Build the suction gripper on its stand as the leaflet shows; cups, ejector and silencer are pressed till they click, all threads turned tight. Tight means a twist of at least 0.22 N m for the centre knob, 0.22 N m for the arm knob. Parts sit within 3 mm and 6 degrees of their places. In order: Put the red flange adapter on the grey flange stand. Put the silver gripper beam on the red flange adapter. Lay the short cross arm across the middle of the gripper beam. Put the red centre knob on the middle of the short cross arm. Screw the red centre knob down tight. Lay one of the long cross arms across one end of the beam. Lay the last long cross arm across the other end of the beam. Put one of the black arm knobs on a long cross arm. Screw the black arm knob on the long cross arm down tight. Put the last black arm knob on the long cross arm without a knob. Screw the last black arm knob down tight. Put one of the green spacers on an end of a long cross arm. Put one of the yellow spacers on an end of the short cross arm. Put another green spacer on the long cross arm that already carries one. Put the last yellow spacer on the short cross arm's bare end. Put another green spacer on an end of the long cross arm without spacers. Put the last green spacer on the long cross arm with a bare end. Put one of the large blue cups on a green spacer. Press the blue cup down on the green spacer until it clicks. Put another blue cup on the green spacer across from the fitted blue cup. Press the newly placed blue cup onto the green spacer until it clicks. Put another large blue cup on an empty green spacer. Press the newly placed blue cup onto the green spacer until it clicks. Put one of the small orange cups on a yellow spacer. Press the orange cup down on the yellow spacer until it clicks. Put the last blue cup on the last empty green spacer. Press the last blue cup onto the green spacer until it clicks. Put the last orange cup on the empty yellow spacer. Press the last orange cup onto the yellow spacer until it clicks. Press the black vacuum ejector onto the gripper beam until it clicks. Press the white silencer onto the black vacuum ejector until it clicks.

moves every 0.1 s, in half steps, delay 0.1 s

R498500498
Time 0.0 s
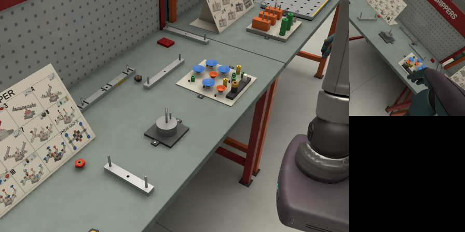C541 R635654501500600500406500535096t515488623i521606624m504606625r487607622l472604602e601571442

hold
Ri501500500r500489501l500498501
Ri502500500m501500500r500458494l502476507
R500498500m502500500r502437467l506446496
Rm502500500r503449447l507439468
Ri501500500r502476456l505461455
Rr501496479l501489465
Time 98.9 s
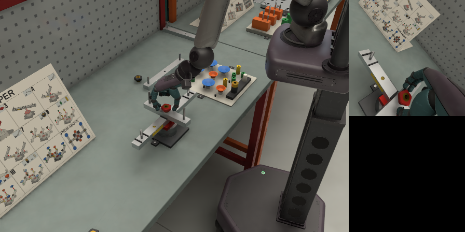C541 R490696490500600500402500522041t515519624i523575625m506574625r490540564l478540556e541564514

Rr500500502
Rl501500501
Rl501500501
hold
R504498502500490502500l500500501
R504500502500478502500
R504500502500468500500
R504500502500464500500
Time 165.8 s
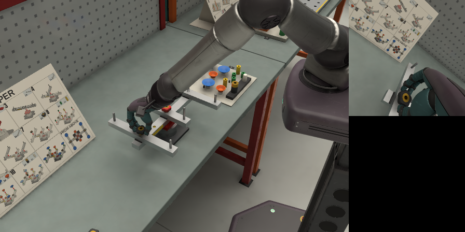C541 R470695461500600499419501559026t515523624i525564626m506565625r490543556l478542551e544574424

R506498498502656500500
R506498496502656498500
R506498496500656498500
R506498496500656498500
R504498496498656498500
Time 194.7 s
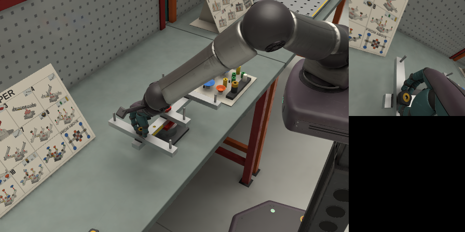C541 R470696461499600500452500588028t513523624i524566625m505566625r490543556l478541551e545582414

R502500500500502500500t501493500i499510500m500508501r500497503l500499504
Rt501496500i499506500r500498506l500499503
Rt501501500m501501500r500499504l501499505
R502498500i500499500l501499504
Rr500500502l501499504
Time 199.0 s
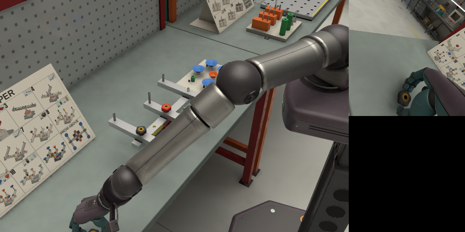C541 R440721384500600500400500500038t515520624i524573625m506573625r490540566l478539560e534616413

Rt500503500i500496500m500496500
R502498502t500503500i500496500m500495500
Rt500504500i500496500
Rt500499500i500495500m500501500
Rt500504499i500499499m500498499
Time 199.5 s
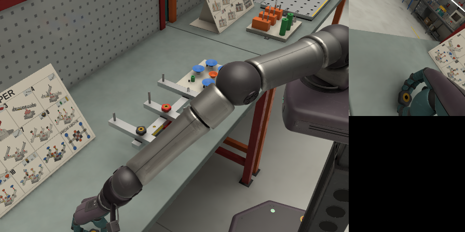C541 R440722384500600500400500499029t515523624i524567625m507567626r490540566l478539560e534616414

Rt501512498i499496499m500494498r500500498l501500498
Rt501517496i499495498m499492497r500500497
Rt501513497i499495499m499494498l501500497
Rt501514497i499493499m500493498r500500497
Ri499493498r500500497l501500497
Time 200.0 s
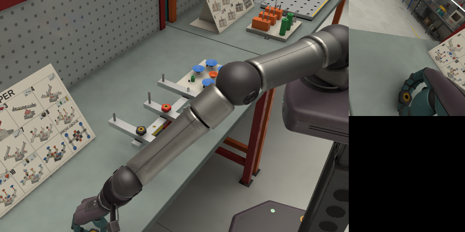C541 R440722384500600500400500499027t515525624i523567625m506567625r490540563l479539557e534616414

hold
Rr500500497l500500498
Rl500500498
hold
R504492502r500501498l500501498
R507460509
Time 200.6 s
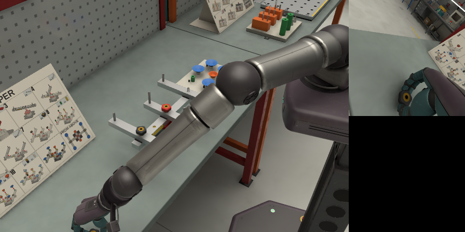C541 R440722384500600500400500499027t515524624i524566625m507567625r490540559l479539554e534616414

R512426521
R526402546r500501499l500501499
R541398571
R553408596
R560418611t501515496m499492497r499501499l500501499
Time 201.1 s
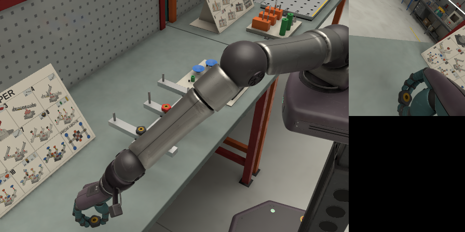C541 R443710389500600500400500499027t515524624i523566625m507567625r490541557l478541552e536601415

R565430619t501517495i499493498m499491497
R567438624t502520495i499491498r499502499
R568446626500498500500t502520494m500490496
R570450628r500501500
R570454630
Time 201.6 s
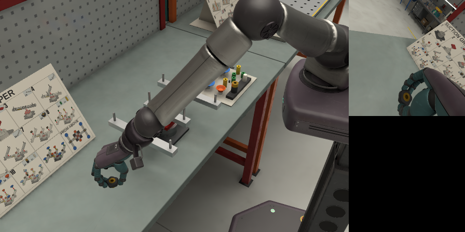C541 R455696412499600500400499499026t515525624i524566625m506567625r490543556l478542551e541578423

R570458630
R570462630
R572466630
R572468630e523446586
R572470630e525450588
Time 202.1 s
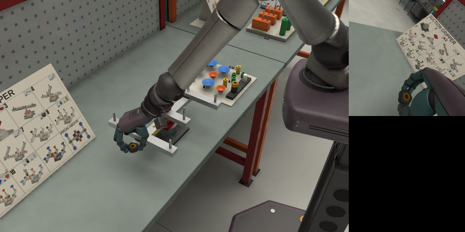C541 R468688437499600500400499499026t516526624i524567625m506567625r490543556l478542551e545564438

R572474632500498498500e525456594
R572476632e526458598
R572478632e528464603
R572480632e530468605
R574484634
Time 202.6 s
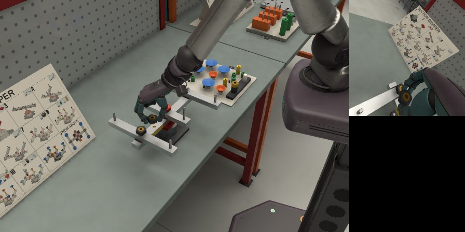C541 R481683463500600500400500498026t516526624i524567625m506567625r490543556l478542551e551555456

R574486634500498500500t501519495i498490497
R574490634
R574494634
R572500632e528498580
R572506632e518506572
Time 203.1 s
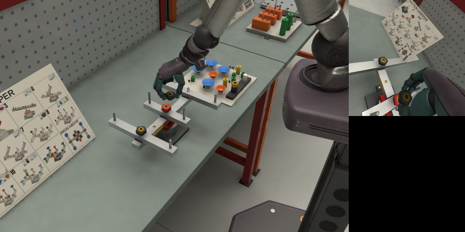C541 R494681487500600500400500497026t515525624i523566625m506567625r490543556l478542551e557550475

R572516632
R568528626
R554548599
R539560567
R523550536
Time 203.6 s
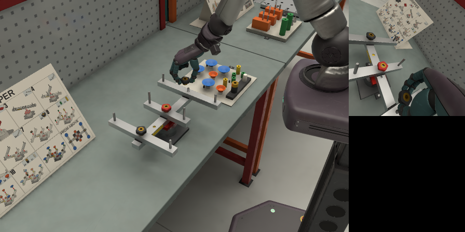C541 R508685514500600500400500497026t515525624i523566625m506566625r490543556l478542551e559553489

hold
hold
hold
R502500500
hold
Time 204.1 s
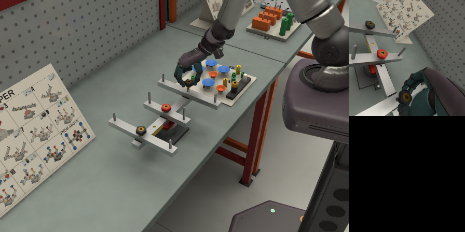C541 R511691519500600500400500497026t515525624i523566625m506566625r490543556l478542551e555558494

hold
hold
R500498498
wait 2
R500500496500498500500
R500502494t500520494
R500506494
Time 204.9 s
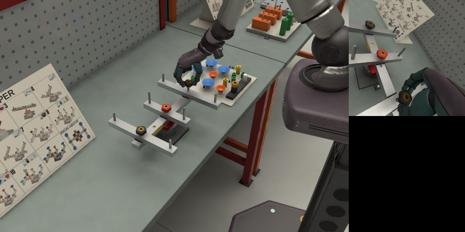C541 R511691519500600500400500497026t515525624i523566625m506566625r490543556l478542551e555558494

R500510496
R502512498
R502512500
hold
R504508500
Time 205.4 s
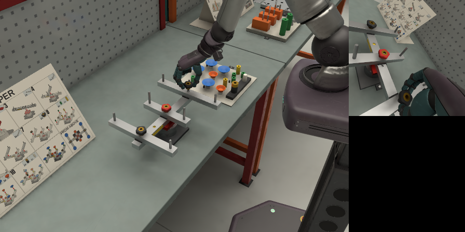C541 R510693518500600500400500496026t514525624i523566625m506567625r490543556l478542551e554559495

hold
hold
hold
R504494500
R504484500
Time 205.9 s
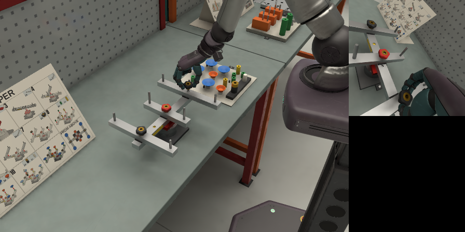C541 R510693518500600500400500496026t514525624i523566625m506566625r490543556l478542551e554560495

R504484500
Rt503519495
hold
R502496500
hold
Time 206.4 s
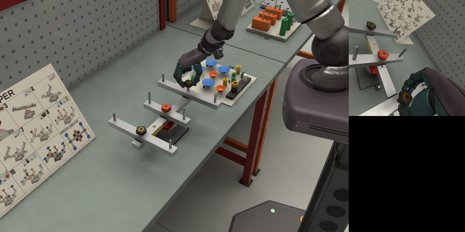C541 R510691518500600500400500496026t515525624i523566625m506567625r490543556l478542551e555558494

hold
R502500502t501513497i499494498m500493498
R502502502500500502500
R504506502
R504510500
